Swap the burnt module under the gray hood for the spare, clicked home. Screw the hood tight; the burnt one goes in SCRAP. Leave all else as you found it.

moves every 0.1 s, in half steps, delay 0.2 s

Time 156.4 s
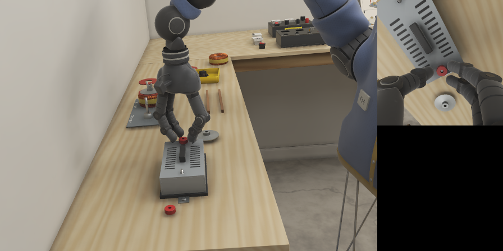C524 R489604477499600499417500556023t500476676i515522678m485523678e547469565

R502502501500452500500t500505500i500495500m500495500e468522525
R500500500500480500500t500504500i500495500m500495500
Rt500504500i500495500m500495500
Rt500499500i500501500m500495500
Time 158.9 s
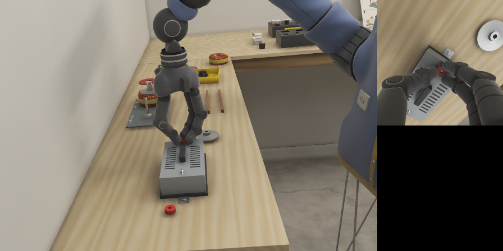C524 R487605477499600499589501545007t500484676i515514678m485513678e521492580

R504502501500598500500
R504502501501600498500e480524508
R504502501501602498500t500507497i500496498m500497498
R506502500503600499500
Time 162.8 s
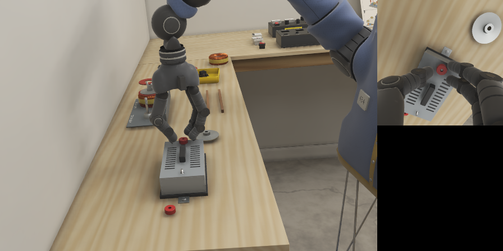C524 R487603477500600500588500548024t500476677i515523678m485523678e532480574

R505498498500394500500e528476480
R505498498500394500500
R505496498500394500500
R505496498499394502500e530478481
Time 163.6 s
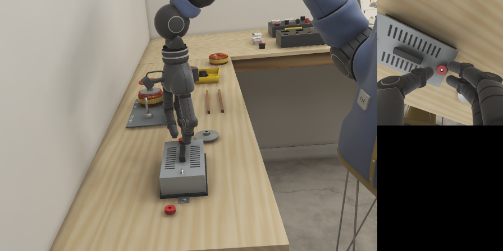C524 R489603477499600500455500589024t500476677i515523678m485523678e546470565

R504504501500394500500t500501500i500499500
R504504501500402500500t500505500i500495500m500496500e508496490
R504504501500416500500t500505500e476514519
R502502501498444499500t500505500i500495500m500496500e467520529
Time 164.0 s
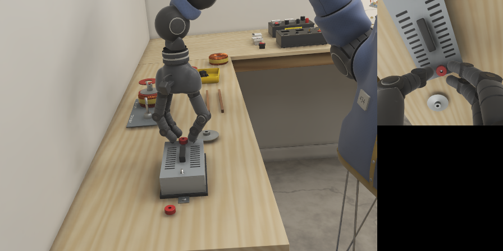C524 R489604477499600500406500533023t500477677i515522678m485523678e552466559

R500500500500474500500t500505500i500495500m500496500
Rt500505500i500495500m500496500
Rt500500499i500495500m500496500
Rt500500499i500500499m500496500
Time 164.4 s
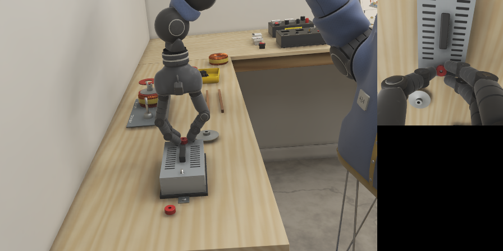C524 R489605478500600499400500500013t500482677i515517678m485518678e549467562

R503498499500518500500t500503499i500498499m500500499e467522527
R503500497500546500500t500507498i500496498m500498499e432548555
R503500497500574500500t500510497i500493498m500495498e407570567
R501500496500592500500t500510497i500492498m500493498e418566552
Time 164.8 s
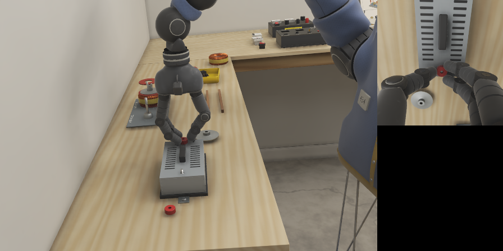C524 R489605477499600499400499505011t500483676i515516678m485516678e547469564

R499500496500598500500t500505498i500496499m500497499
R502500494501600498500i500499500m500499500
R501502496503602499500i500501500
R501504498503604499500i500499500e471526505
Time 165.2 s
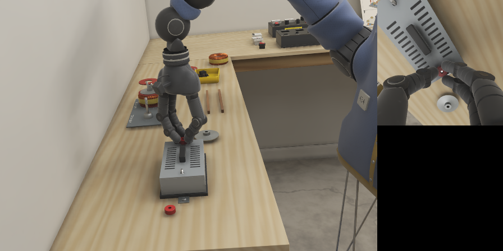C524 R489604477499600498426500567005t500486676i515511677m485515677e532480575

R503502499502602501500
R504504499502600501500
R504504501501602498500e473528510
R504502501501604498500i500506502m500494498
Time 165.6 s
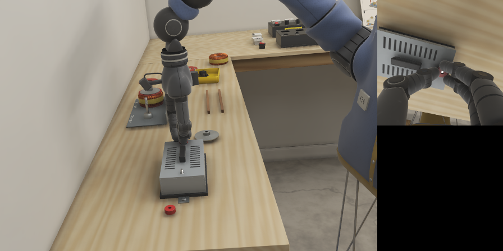C524 R488604476499600499482501598002t500487675i515508676m485517678e527486577

R506502502503602499500
R504504499503598499500i500506502m500496499
R506504500501596498500e485516501
R506504500500594500500e492508499
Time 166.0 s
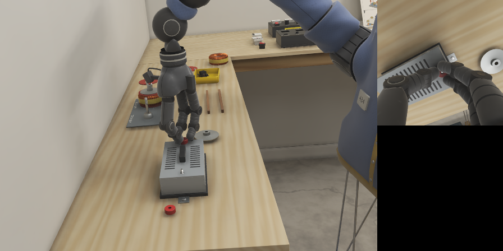C524 R487604477499600499559501581001t500487675i515504674m485517678e522491579

R506504500502596501500
R507504498501600498500e477528505
R505504498501600498500
R507504498501600498500e478528507
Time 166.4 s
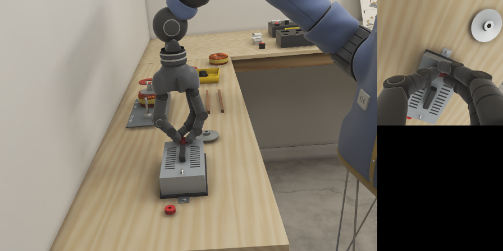C524 R487604478499600500597501524001t500487675i515504674m485517678e520493580

R507504498501604498500
R508504496501604498500e478528507
R508504496501604498500
R508504496500602500500
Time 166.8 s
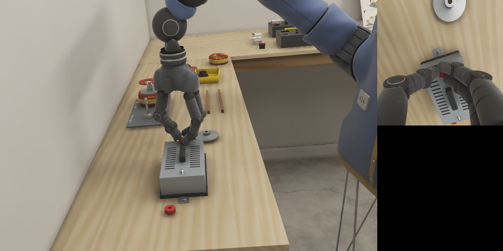C524 R487604478499600500588500453001t500487675i515504674m485518679e516499582

R508504496500602500500e481526506
R506504496500602500500
R506504496501600498500e489516502
R506504496501590498500e510486497
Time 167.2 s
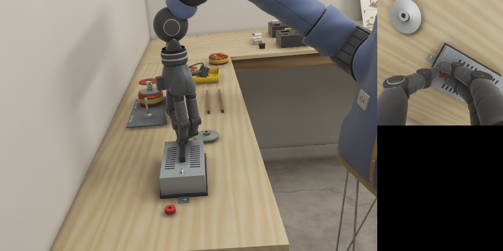C524 R488604479499600499543500410002t500487675i515505674m485518679e512503584

R504504495500572500500e529462491
R504504495499542502500
Re507492498
Rt500503500i500503502m500495498
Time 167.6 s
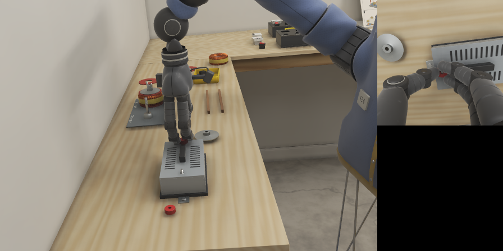C524 R489604478500600499477499403002t500487675i515505674m485518679e515500583

R501504496500500500500
Rt500502500i500502501m500497499
Rt500501499i500501500m500499500e503496497
Rt500499499m500502500
Rt500498499i500503500m500503500e506492496
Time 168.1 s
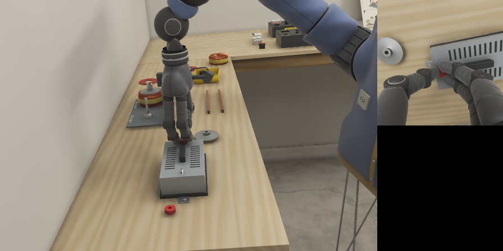C524 R489604478500600499474499403003t500487676i515507675m485517678e516499583

Rt500497500i500504500m500504500
Rt500495500i500508501m500505500
Rt500492501i500515503m500504500
Rt500491502i500518505m500502500
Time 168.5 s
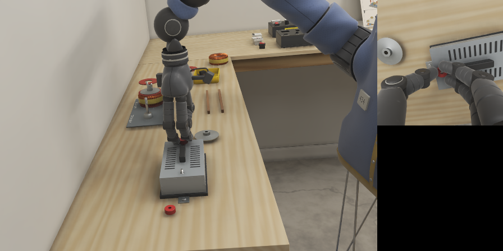C524 R489604478500600499474499403006t500484675i515507674m485520678e518496583

Rt500495502i500519506
R503498499t500499501i500507503m500499500
R503496499500494500500i500499500
R503492499500474500500
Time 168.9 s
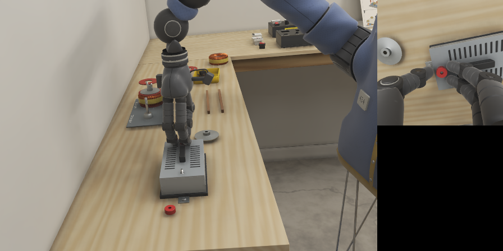C524 R488605478500600499474499403025t500476677i515524678m485523678e517497583

R501490498500450500500
R501488498500428500500e515480493
R499490497500414500500e519476490
R501496498499410502500e517480489
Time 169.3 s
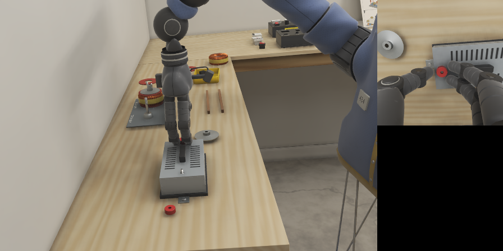C524 R488604478500600499492499400024t500476677i515523678m485523678e518495582

R499504497499410502500
R499506497499408502500e513484488
R499506496500412500500t500506500i500495500m500494500
R501504496500422500500
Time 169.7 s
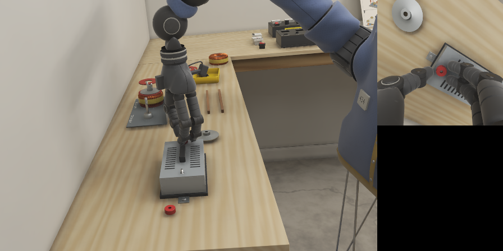C524 R488604478500600499554500416024t500476677i515523678m485523678e522491580

R501502496500438500500t500506500i500495500m500494500
R503500499499466502500t500506500i500495500m500494500e508492494
Rt500500499i500495500m500499500
Ri500495500
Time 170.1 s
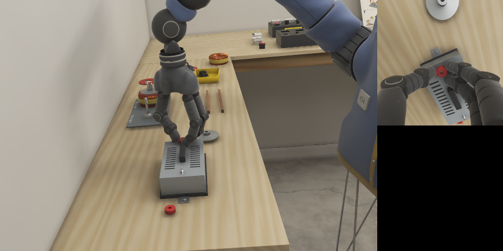C524 R487605478500600500588500453015t500481677i515519678m485518678e525488578

Rt500503499i500499500m500497499
Rt500508498i500498499m500495498
Rt500511497i500496498m500493498
R503500499t500516494i500490496m500488496
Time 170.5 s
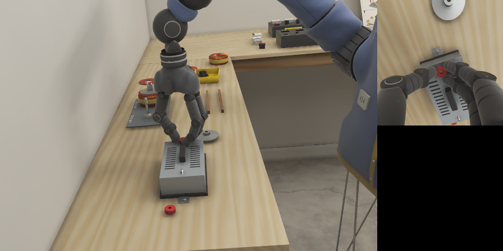C524 R487605478499600499592500462011t500482677i515516678m485516678e526487578

R503504499t500524489i500483493m500481492
R503506499t500532483i500476489m500474488
Rt500533482i500475488m500473487
Rt500532482
Rm500475488
R504506499501518498500
R506506500501546498500
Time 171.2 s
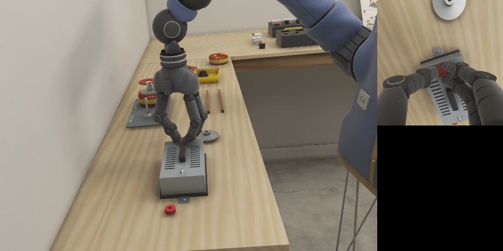C524 R487605478499600499592501461006t500485676i515514677m485513678e526487578

R506506500501572498500e478524509
R508506501500588500500
R508506501500598500500
R509506499501602498500e473532512
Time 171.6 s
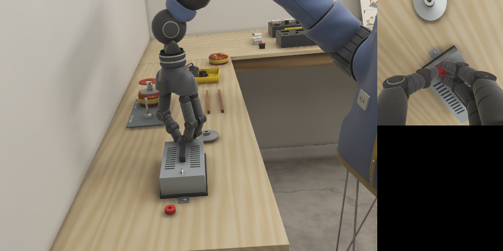C524 R487605478500600499572500431005t500486676i515514677m485512678e524489579

R510506497501598498500e479526505
R508506496501586498500e479526505
R505506498501570498500i500483491m500471486
R503508497500540500500
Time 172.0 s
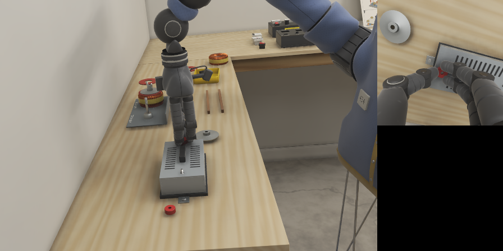C524 R488605478500600499519499402004t500486675i515510676m485515678e520494581

Rt500529484i500487493m500469484
Rt500520489i500487493m500474487
hold
R501510496m500475488
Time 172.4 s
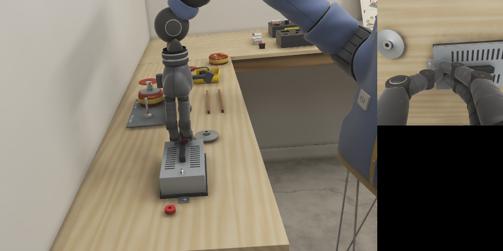C524 R488605479500600499487499401000t500494671i515506674m485515678e518496582

R501502496t500509496i500496497m500485493
R501492496t500492503i500510502m500500498
R501478496500498500500t500482505i500518504m500508500
R503466492500490500500t500484505i500516505m500506501
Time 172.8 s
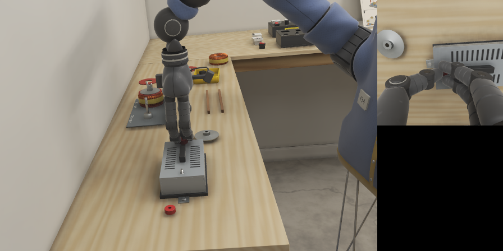C524 R488604478500600500487500401000t500493672i515505674m485514678e518496582

R500466481499478502500t500486503i500516503m500510502
R496478458499464502500t500494501i500507501m500506501e508482460
R490490425500446500500t500497500i500503500m500504500e503484425
R487496398500430500500e502486397
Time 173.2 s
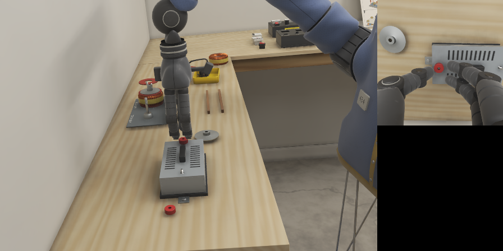C524 R488599476500600499498499400025t500476677i515524679m485522678e520493581

R484498382500420500500e506488381
R483496380499418502500e511490379
R483498380499418502500e518492377
R484498382497418501500e522496378
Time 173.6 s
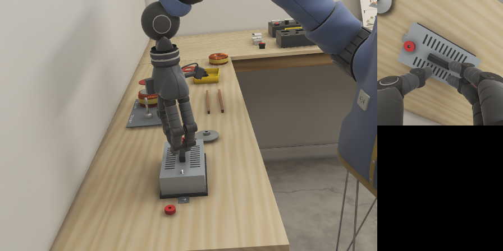C524 R485598454501600500548500412028t500474677i515525679m485525678e522489560

R486502389497424501500e523502385
R488510402497434503500
R493528436499456504500
R497540465499476502500
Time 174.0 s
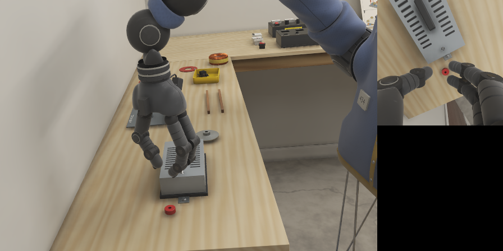C524 R481599431501600500588500452028t500474677i515525679m485525678e527488534

R500546487497490501500
R501536498
R502518501
hold
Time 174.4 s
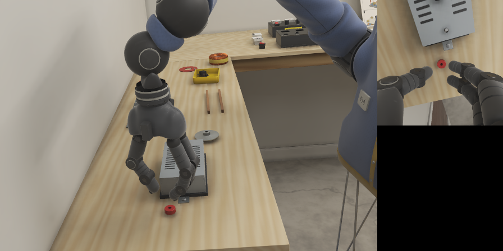C524 R480607424500600500595500467028t500474677i515525679m485525678e527492524

R503498499
hold
hold
hold
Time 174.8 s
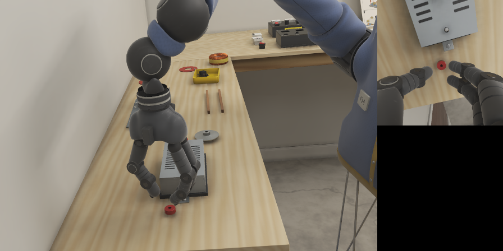C524 R480609424499600499595500467028t500474677i515525679m485525678e525493525

R502498501
hold
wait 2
R503512499
R503524499
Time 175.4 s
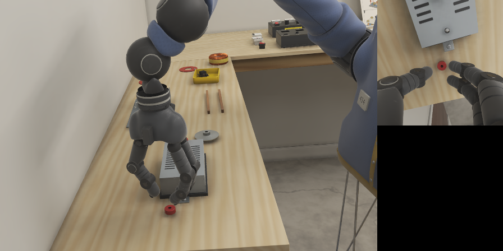C524 R480609424499600499594500467028t500474677i515525679m485525678e525493525

R504532499
R504528499
R504526499
R503522499t500505500i500495500m500496500e493512491
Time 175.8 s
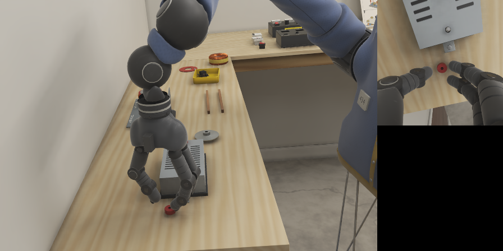C524 R480613424500600499594500467028t500474677i515525679m485525678e523495525

Ri500494500m500495500
R503502499t500505500i500494500m500495500
Rt500505500i500494500m500495500
Rt500505500i500494500m500495500
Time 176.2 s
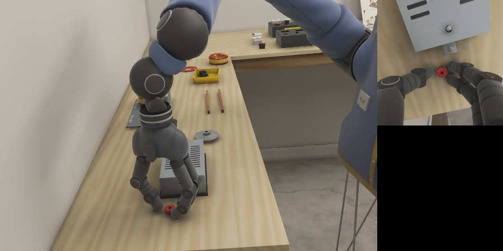C524 R480618424500600499594500467024t500476677i515523678m485523678e522496524

Rt500505500i500494500m500495500
Rt500506500i500494500m500495500
Rt500501500i500494500m500499500
Rt500505498i500497499m500497499
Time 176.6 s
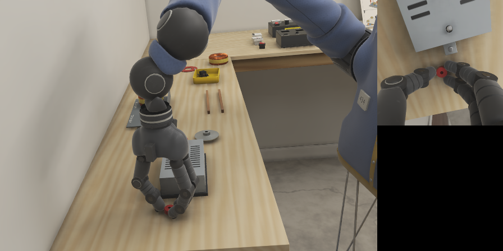C524 R480618424499600499594501467013t500481677i515516679m485517678e522496524

Rt500508496i500495497m500494497
Rt500512495i500494497m500492497
Ri500493497
R503500499
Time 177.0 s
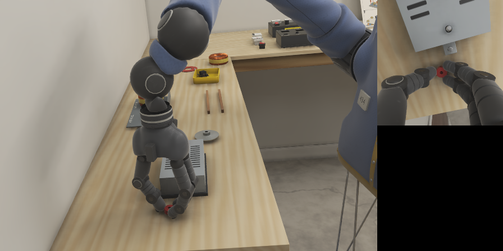C524 R480617424499600499594501467011t500482677i515514679m485516679e522496524

R503492499501496498500
R503484499500490500500
R503474497500468500500
R504470499500444500500
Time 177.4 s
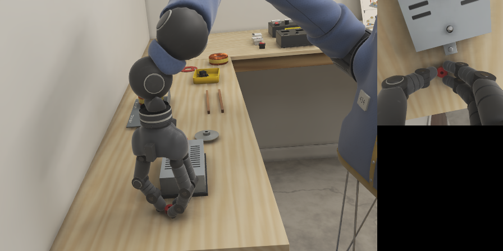C524 R480617424500600500595500469009t500483676i515514678m485515678e522496524

R504466499500424500500
R503462497500412500500e549460481
R503458497499406502500
R503458497499404502500
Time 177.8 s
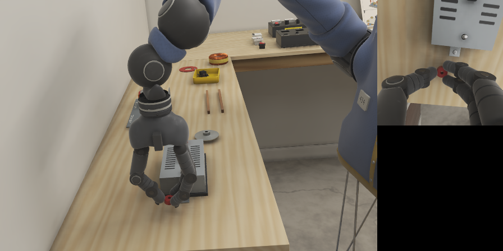C524 R481611424500600500599500512009t500483676i515514678m485515678e528491523

R504462501499404502500
R504464501500404500500
R504466506500404500500e551468482
R506470508500406500500
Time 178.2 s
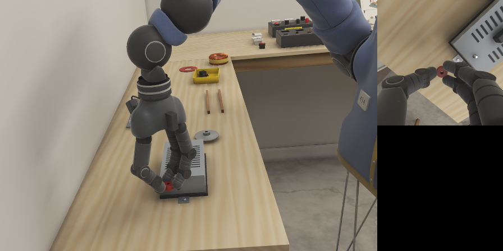C524 R481603424499600499568501573009t500483676i515514678m485515678e539482520

R510474514499406502500
R510480519499404502500
R514484522500404500500
R515488524500404500500
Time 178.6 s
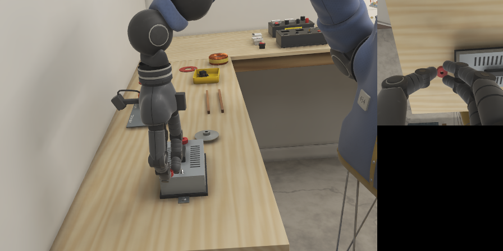C524 R482598426499600499514501599009t500483676i515514678m485515678e551474517

R516492527500404500500
R515494531500406500500e545482486
R516496533500404500500e539484491
R518498534500404500500e520486509
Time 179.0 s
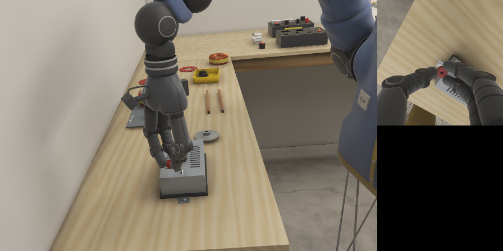C524 R485596432499600499440500580009t500483676i515514678m485515678e561469517

R517500531500412500500e491492531
R513502528500422500500e475498542
R510510520500444500500e468504536
R509518510502468501500e469510521
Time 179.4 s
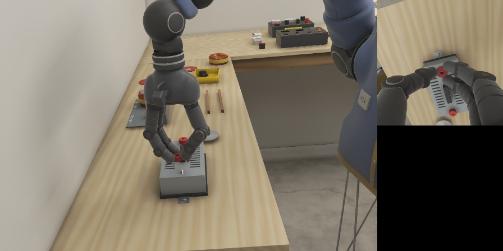C524 R488596439500600498403500525009t500483676i515514678m485516678e566465519

R506512502502486501500e478510507
Re487506500
hold
Rt500509497m500492497
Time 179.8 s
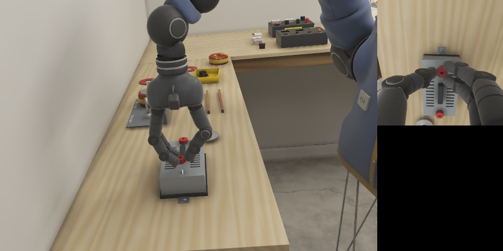C524 R489599441500600499400500503009t500483676i515514678m485516678e562466525

R503500499
R503508499e485508501
R502516501e477512505
R502520501e472514507
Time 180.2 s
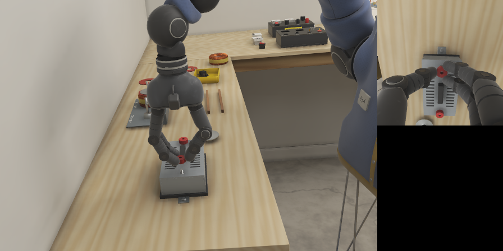C524 R489599441500600499400500504009t500483677i515514678m485515678e561466525

R504516499e473512505
R504514499e473512505
R503510499e477512505
R503506499e484510503
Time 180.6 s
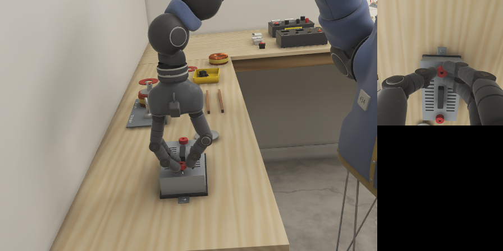C524 R489603441500600499400500504009t500483677i515514678m485515678e557468526

Re490506499
hold
hold
R503500497500528500500e458520523
R503500497500558500500e425536546
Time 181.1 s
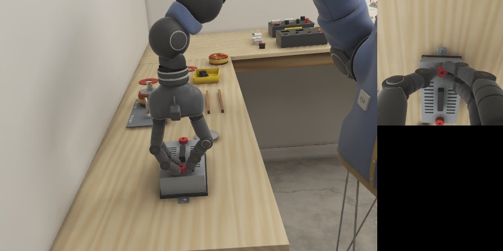C524 R489605441500600499400500504009t500483677i515514678m485515678e554469527

R501500498500584500500
R501500496502600501500
R503500497502608501500
R501500496500608500500
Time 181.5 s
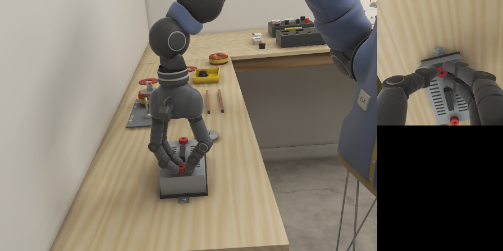C524 R489605441499600499408500538009t500484677i515514678m485516678e544473534

R501500498500606500500
R503500499501608498500
R503502499501610498500
R503500499500610500500
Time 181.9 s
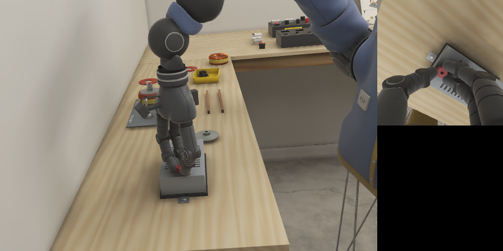C524 R488604441499600499460501592008t500484677i515514678m485516678e535479539

R503500499502610501500e459536509
R503502499503608499500
R504502499501606498500e463536508
R504502501500606500500
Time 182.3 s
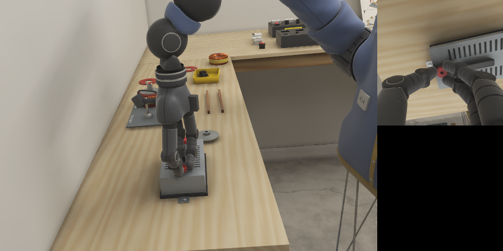C524 R488604441499600499537501593008t500483677i515514678m485515678e526487543

R504502499500600500500
R504502499501592498500e480522502
R504502499501592498500
R504500499502596501500
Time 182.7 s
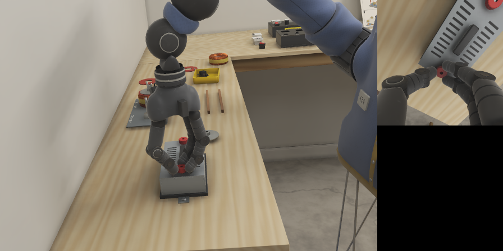C524 R487604441499600499590501543008t500483677i515513677m485515678e519493546

R504502499503600499500e471534505
R506502500501604498500i500496499
R506502500500604500500e472534507
R506502500500604500500
